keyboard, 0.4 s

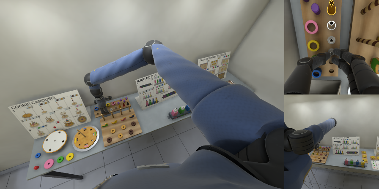R -322 847 519, 0 100 0, 32 0 -95, 4, tips 0 -15 177, 15 13 179, -15 10 177. Base. Head -15 50. Camera 886, 0 77 64, 100 -1 0

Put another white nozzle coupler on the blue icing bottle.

> d13 r47 w1 x3
